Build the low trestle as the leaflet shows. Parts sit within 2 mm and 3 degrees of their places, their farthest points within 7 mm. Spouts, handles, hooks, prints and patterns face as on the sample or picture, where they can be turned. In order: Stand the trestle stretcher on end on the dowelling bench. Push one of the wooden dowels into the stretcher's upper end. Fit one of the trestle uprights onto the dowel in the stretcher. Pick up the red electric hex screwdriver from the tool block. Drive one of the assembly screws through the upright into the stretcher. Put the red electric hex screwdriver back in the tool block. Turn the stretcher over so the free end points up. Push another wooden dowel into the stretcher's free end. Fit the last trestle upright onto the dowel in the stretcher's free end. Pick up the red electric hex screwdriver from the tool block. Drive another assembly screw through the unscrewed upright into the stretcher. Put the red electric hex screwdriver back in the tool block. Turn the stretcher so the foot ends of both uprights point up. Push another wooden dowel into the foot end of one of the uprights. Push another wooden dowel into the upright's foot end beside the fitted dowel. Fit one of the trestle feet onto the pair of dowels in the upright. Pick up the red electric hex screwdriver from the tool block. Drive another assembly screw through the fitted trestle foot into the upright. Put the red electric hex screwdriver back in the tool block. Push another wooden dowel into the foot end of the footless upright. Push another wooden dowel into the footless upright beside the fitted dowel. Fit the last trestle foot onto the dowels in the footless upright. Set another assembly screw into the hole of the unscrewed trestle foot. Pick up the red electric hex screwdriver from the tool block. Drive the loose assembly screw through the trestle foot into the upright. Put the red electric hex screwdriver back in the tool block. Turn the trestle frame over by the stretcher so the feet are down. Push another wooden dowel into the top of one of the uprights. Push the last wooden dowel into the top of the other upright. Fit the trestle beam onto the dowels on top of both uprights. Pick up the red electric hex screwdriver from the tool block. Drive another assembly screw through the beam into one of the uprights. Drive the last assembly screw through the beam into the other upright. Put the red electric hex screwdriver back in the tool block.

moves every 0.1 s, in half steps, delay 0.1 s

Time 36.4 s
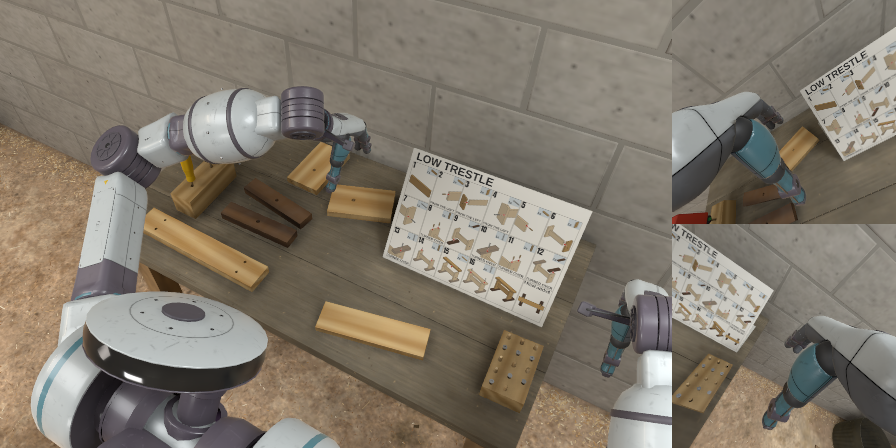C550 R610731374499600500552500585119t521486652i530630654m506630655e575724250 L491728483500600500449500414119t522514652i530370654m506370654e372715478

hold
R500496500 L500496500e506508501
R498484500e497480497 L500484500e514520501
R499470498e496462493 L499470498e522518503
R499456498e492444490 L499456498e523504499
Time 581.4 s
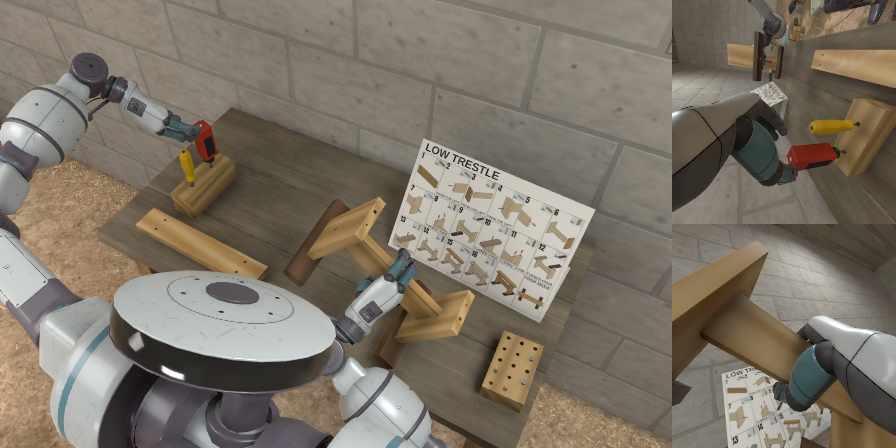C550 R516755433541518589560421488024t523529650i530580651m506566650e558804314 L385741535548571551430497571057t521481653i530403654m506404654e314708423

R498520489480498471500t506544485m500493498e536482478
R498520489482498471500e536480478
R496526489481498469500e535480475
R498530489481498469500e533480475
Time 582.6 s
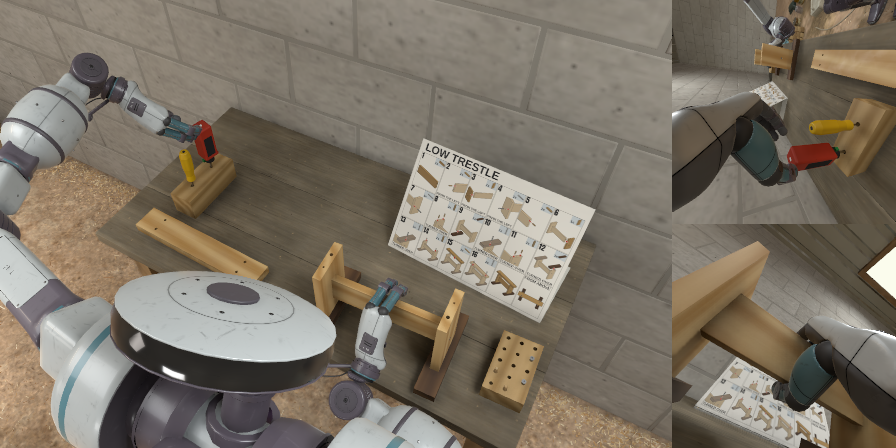C550 R516779428550516585508401514024t524529650i530580651m506566651e574795301 L385741535548571551430496571057t521481653i530403654m506404654e314708423

R500510500
hold
hold
hold
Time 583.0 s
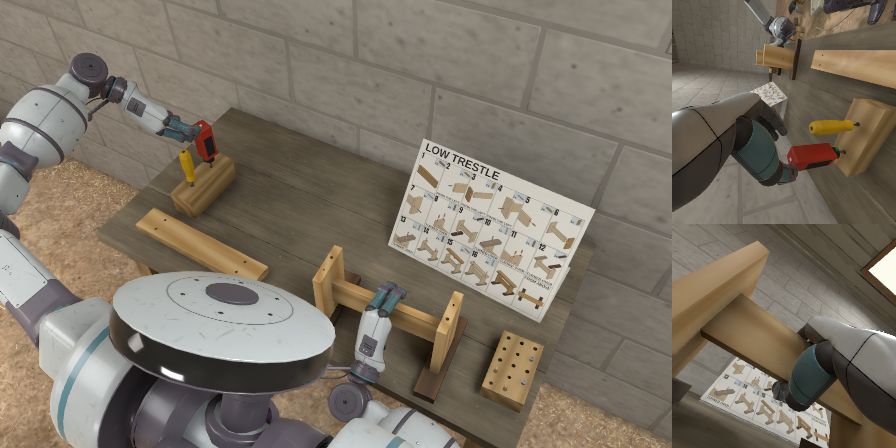C550 R516780428550518585509402515024t523529650i530580651m506566651e573795301 L385741535548571551430496571057t521481653i530403654m506404654e314708423

R500500500
hold
hold
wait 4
Le498492500
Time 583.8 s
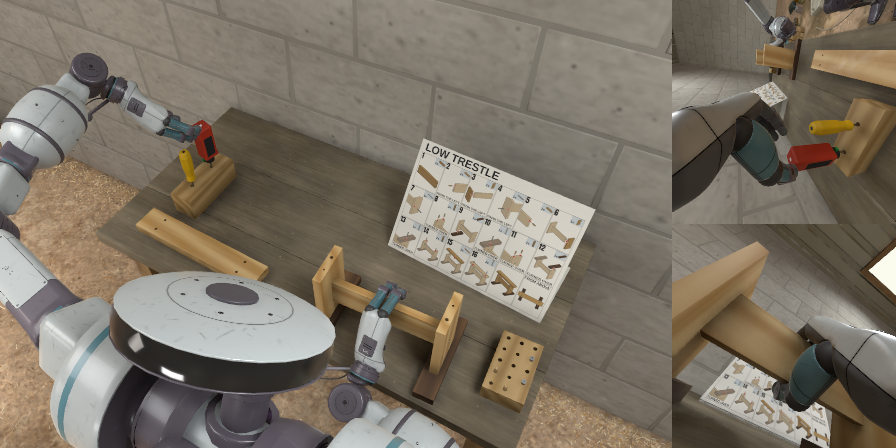C550 R516780428550518585509402516024t523529650i530580651m506566651e573795300 L385741535548571551430496571057t521481653i530403654m506404654e314708423

Rt502543485
Le498488501
hold
hold
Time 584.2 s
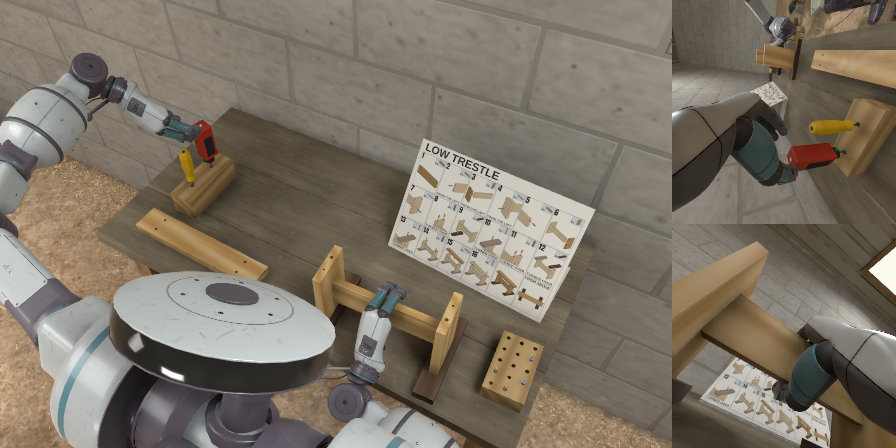C550 R516780428550518585509402515024t523529650i530580651m506566651e573795301 L385741535548571551430497571057t521481653i530403654m506404654e314706423

Le501490502
Le501486502
Le501486502
Le501484502
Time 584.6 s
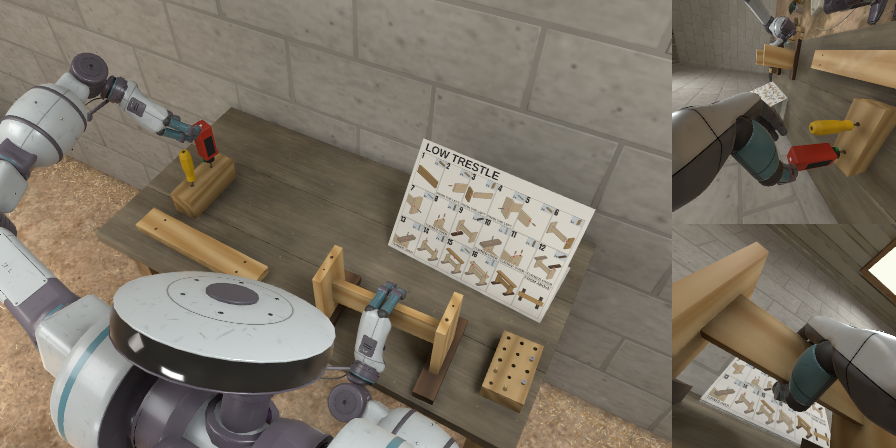C550 R516780428550518585509402515024t522529650i530580651m506566651e573795301 L385741535548571551430497571057t521481653i530403654m506404654e314705423

Re502498500 L500498500e500482500
Le498480500
hold
hold
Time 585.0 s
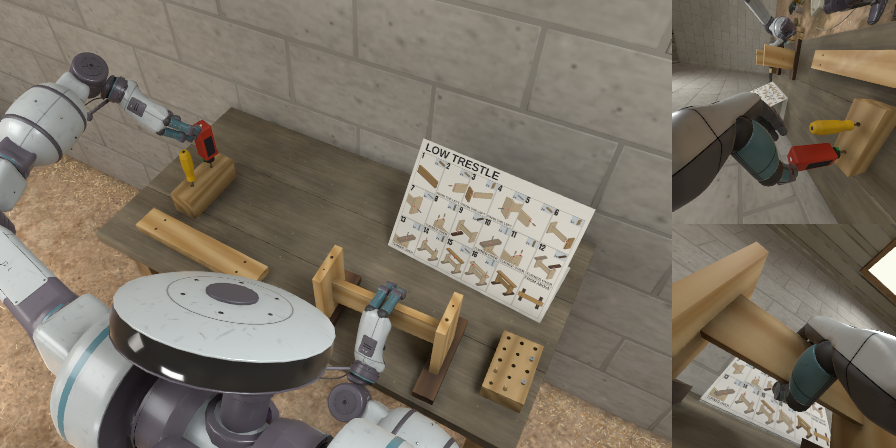C550 R516780428550518585509402515024t522529650i530580651m506566651e573795301 L385741535549571551430497571057t521481653i530403654m506404654e314703423

Le501488502
Le501486502
Le501486502
Le501486502
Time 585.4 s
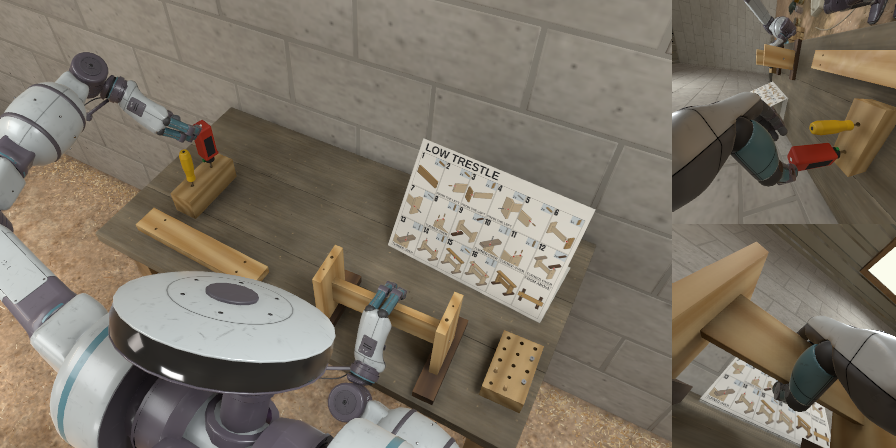C550 R516780428550518585509402515024t522529650i530580651m506566651e573795301 L385741535549571551430497571057t521481653i530403654m506404654e314702423

Le501486502
Le501486502
Le501486502
Le501486502
Le501486502
Le501486502
Re504498501 L500498502e500466500
hold
L498496501
